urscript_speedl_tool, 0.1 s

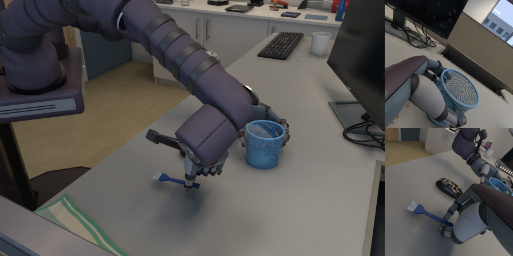R -6 482 588, -21 97 14, 33 -7 94, 0, tips 16 31 139, 16 52 140, 7 37 66, -9 37 58, -23 36 52. L 176 452 713, 13 38 -92, -99 0 -14, 82, tips 16 7 140, 21 -90 141, 4 -91 141, -13 -89 136, -28 -89 121. Camera 510, 0 50 86, 100 0 0

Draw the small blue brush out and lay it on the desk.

speedl(in_tool([-0.004, 0.001, 0.013, 0.00, 0.00, 0.00]), a=5) # right
rq_move(255) # right
set_thumb([0.000, 0.000, 0.000]) # right
set_index([0.000, 0.000, 0.000]) # right
set_middle([0.000, 0.000, 0.000]) # right
set_ring([0.000, 0.000, 0.000]) # right
set_little([0.000, 0.000, 0.000]) # right
speedl(in_tool([0.000, 0.000, 0.000, 0.00, 0.00, 0.00]), a=5) # left
rq_move(104) # left
set_thumb([0.000, 0.000, 0.000]) # left
set_index([0.000, 0.000, 0.000]) # left
set_middle([0.000, 0.000, 0.000]) # left
set_ring([0.000, 0.000, 0.000]) # left
set_little([0.000, 0.000, 0.000]) # left
